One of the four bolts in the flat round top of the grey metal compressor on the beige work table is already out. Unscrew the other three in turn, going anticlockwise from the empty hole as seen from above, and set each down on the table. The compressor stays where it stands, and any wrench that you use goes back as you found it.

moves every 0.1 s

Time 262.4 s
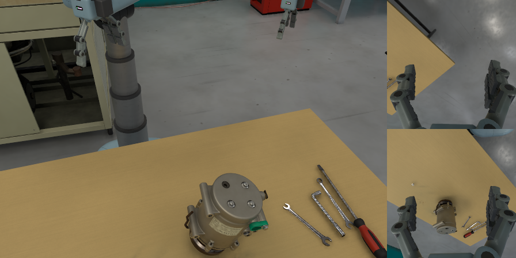C541 R444590424501600500548500588104e364530426 L587627537500600500548500588104e521596573

hold
hold
R501500502501500499500
R503500504503501498500
R506501506505502497500
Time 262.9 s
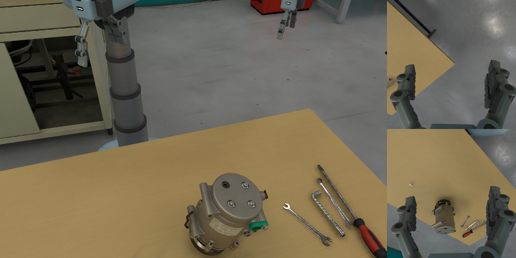C541 R445591425503600502549497587104e364532426 L587627537500600500548500588104e521596573

R508501508506503496500
R511500511508504495500 L500499501
R513499513510505493500
R516498515512506492500
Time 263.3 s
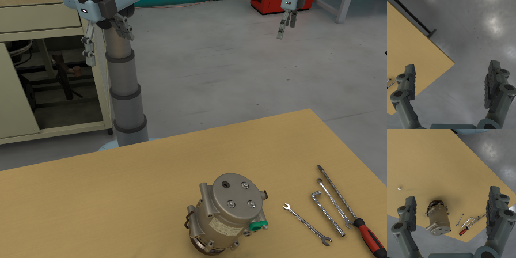C541 R449591429511598514553483583104e364532426 L587627537500600500548500588104e521596573

R519498517514506491500
R522495517516508490500
R525492518518509489500
R528488518520511488500
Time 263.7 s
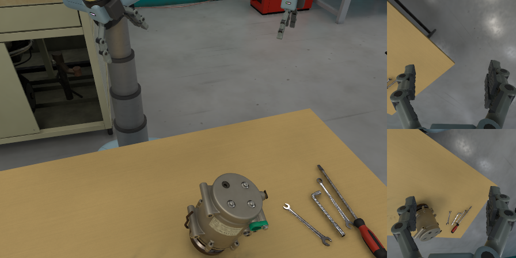C541 R458588436526591533557458570104e364537425 L587627537500600500548500588104e521596573

R530484516521512487500 L499499500
R533479514523514486500
R534475510526516486500
R535471504528518486500e500520498 Le500500500
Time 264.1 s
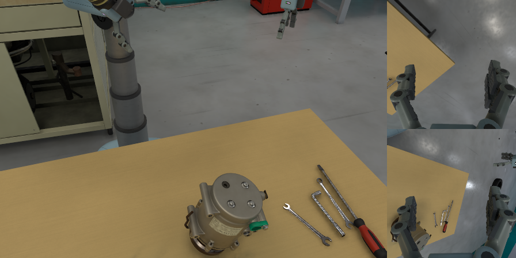C541 R471580441550569552558429540104e364542424 L587627537500600500548500588104e521596573

R537466497529519485500e500520498 L500500500e500500500
R537463489531521485500e501519499 Le500500501
R535460480533523486500e501522499 Le500500501
R533460469535525487500e501524500 Le500500500
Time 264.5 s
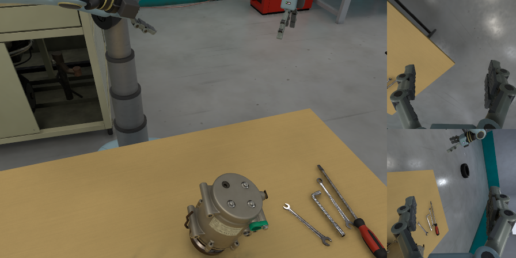C541 R483567437573538557549413496104e364549423 L587627537500600500548500588104e521596573

R529461457537526487500e501525500 Le500500500
R525466446539527488500e500525501
R519472434542529489500
R513482424544530491500
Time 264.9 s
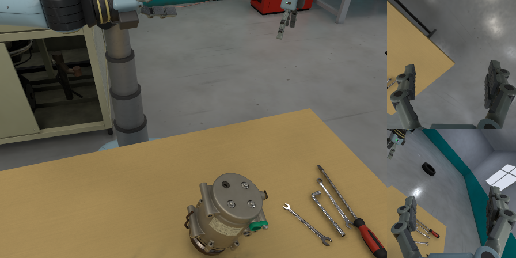C541 R493552413595495531519430431104e365558424 L587627537500600500548500588104e521596573

R505495416546530492500
R498509411548530493500
R490527408550530495500
R483544411552529497500
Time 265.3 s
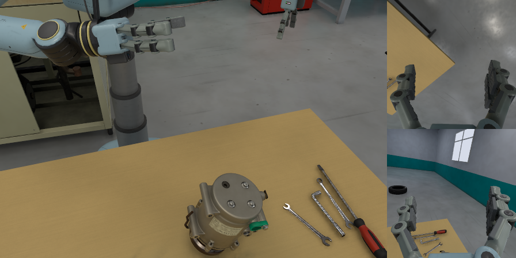C541 R492555383598481490486480403104e365569425 L587627537500600500548500588104e521596573

R477559419554528499500
R474569432553526500500
R474570447549522501500
R476563462543518502500
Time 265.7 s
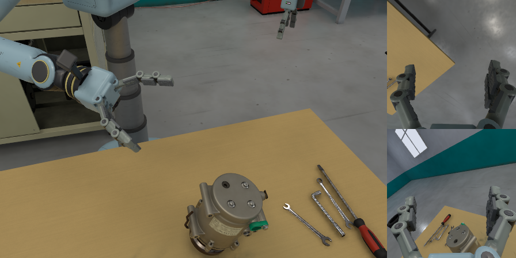C541 R483580355587503451455546423104e366577427 L587627537500600500548500588104e521596573

R481550475537512504500
R487535487532507505500
R492524498530502505500
R495519504531498504500
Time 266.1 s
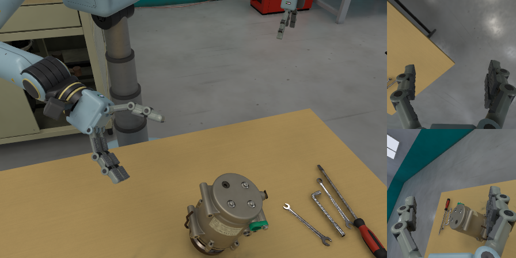C541 R477596349581531450445572457104e368580427 L587627537500600500548500588104e521596573

R498517504534496501500
R505517502534496497500
R515517505533495495500
R527514515531492494500
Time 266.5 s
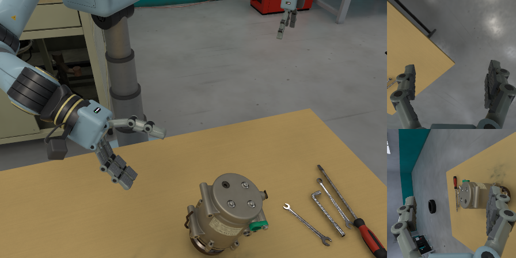C541 R480604350585547478451587494104e380586426 L587627537500600500548500588104e521596573

R538507529530487493500
R547497543529481492500
R553484554527476490500
R556471564525472488500
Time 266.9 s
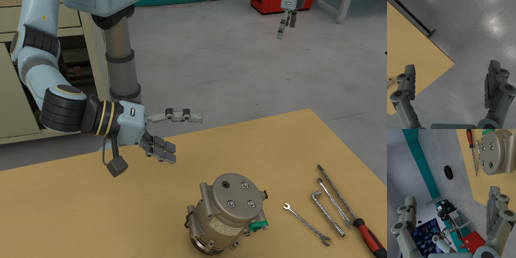C541 R499601368591536519460590517104e405590426 L587627537500600500548500588104e521596573

R556462571526471490500
R554467569529478502500
R547486550529491519500
R536508525525505532500
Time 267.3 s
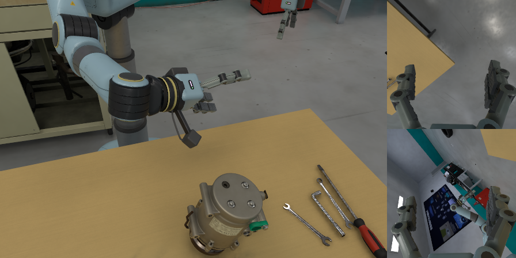C541 R520592391581529552447575540104e430582429 L587627537500600500548500588104e521596573

R526520506520515536500
R520522497516521535500
R518520494514524532500
R517517492513526529500
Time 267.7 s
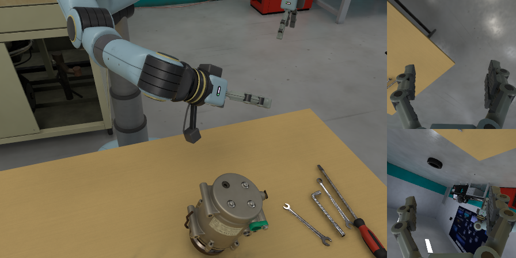C541 R528601390574554540438534571104e439579432 L587627537500600500548500588104e521596573

R515514492512528526500
R513510490510529524500
R512507488509530521500
R511503487508531518500
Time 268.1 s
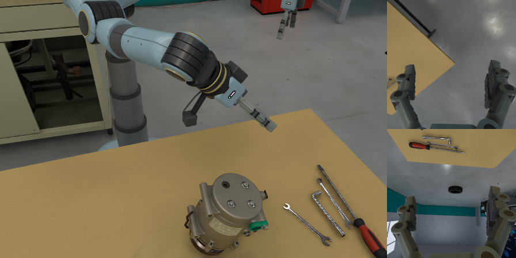C541 R534605386566572521465505594104e445576435 L587627537500600500548500588104e521596573

R510502487506532516500
R509498487505532513500
R508495486503532510500
R507492486502531508500
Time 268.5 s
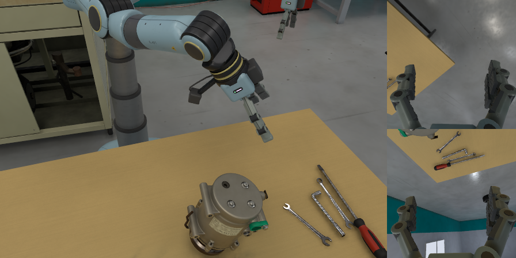C541 R537604380558582499509495600104e451574438 L587627537500600500548500588104e521596573

R507490487502530506500
R506488487501530504500
R504488488500529502500
R502487489499528501500
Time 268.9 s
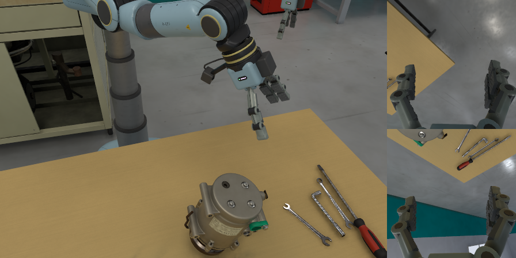C541 R540599375549584479547494588104e456571441 L587627537500600500548500588104e521596573

R500489491499526501500
R499491492499525502500
R496494494499524502500
R493496497499523503500
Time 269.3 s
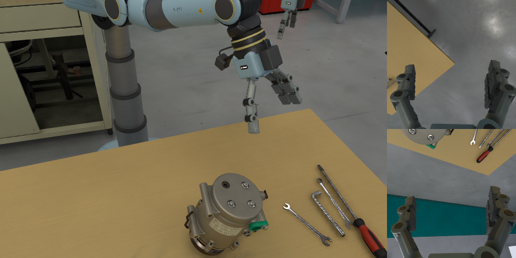C541 R539597372537585463575496567104e460568444 L587627537500600500548500588104e521596573

R489499498498522505500
R487501500498520506500
R486502501497519506500
R486502502497518506500
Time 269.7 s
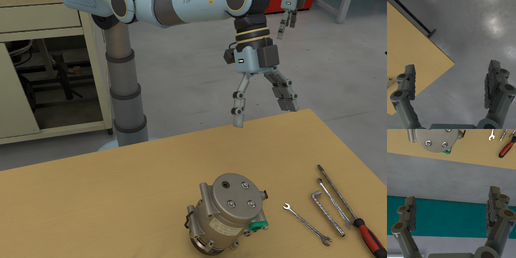C541 R534597372519586453590504543104e463568447 L587627537500600500548500588104e521596573

R486501502497516506500
R487499502497514505500
R488499503497513505500
R489498502497512504500
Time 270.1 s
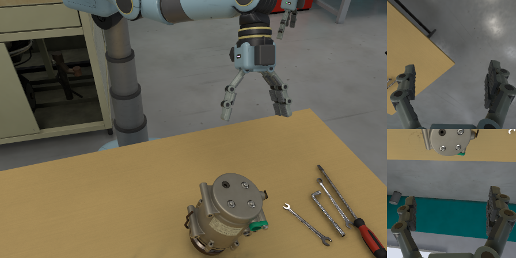C541 R529597372503585448596512524104e465566450 L587627537500600500548500588104e521596573

R491498502497510503500
R493498502497507502500
R494498502498506502500
R495498502498504502500
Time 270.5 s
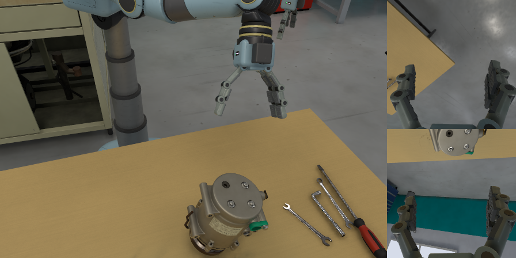C541 R527597373496583445598515515104e466566451 L587627537500600500548500588104e521596573

R497498501499503501500
hold
hold
hold
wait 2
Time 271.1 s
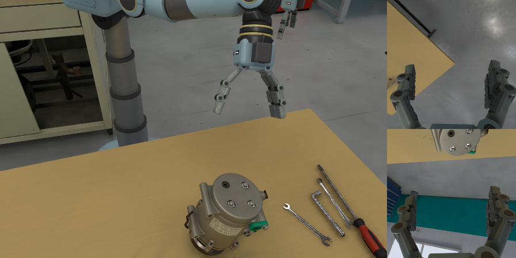C541 R526597373493583444598516512104e467565452 L587627537500600500548500588104e521596573

R499499501
hold
R499499500
R499499500
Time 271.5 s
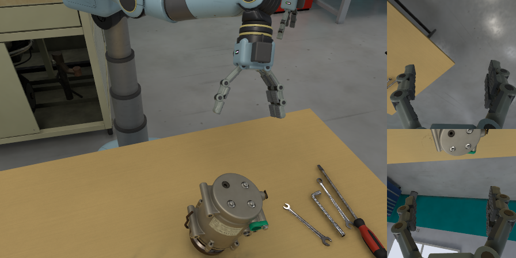C541 R526596373493583444598516512104e467566452 L587627537500600500548500588104e521596573

hold
hold
L499500500
R500504500e500505500 L499504500e500505500
R500511500e500512500 L499511500e500512500
